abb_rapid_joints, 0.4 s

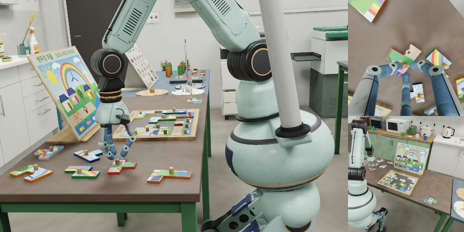R joints -27 21 116 -8 34 29, 363 198 47, 1 1 -100, 100 7 1, 24, tips 0 -20 146, 17 10 147, -17 10 147. Torso joints 195. Base. Camera 96 1158 402, 10 -96 -26, -99 -9 -6
MoveAbsJ [-27.0,20.7,116.1,-8.2,33.6,29.2], vmax, fine, tool0;
g_MoveTo 23.5;
Set_thumb [0.0,-19.8,146.2];
Set_index [17.1,10.0,146.5];
Set_middle [-17.0,10.1,146.8];
Set_torso [195.0];
Set_base [0.0,0.0,0.0];

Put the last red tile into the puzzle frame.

MoveAbsJ [-26.7,21.3,116.6,-8.3,32.5,29.1], vmax, fine, tool0;
g_MoveTo 23.9;
Set_thumb [0.0,-20.2,145.7];
Set_index [17.8,10.5,146.1];
Set_middle [-16.9,10.0,146.9];
Set_base [0.0,-0.2,0.0];
